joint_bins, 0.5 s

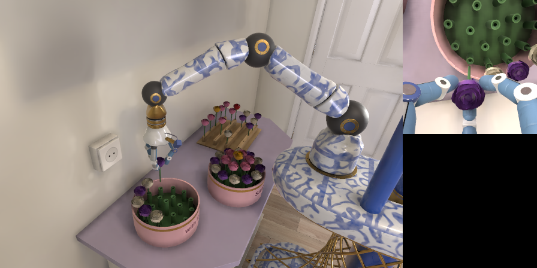R joints -12 54 31 71 -27 62 -7, 564 284 188, 0 1 -100, 61 79 1, 30, tips 0 -24 146, 19 11 146, -20 11 146. Torso joints 584. Base. Camera 96 815 725, 43 -74 -52, -86 -51 3

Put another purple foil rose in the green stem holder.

127 142 127 132 120 113 134 27 128 128 128 128 128 128 128 128 128 127 128 128 128
